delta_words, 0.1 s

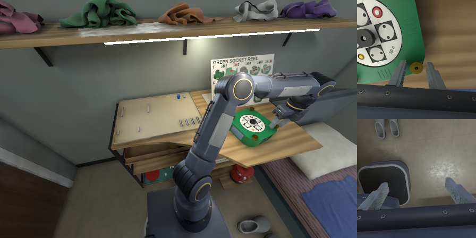R 419 467 -350, 0 100 0, 20 0 -98, 110. L 480 449 375, 0 100 0, 99 0 13, 38. Base. Head 78 47. Camera 1309, 0 73 68, 100 0 0

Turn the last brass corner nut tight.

R right 0 L right 0 ccw 28 B500500500 E500500
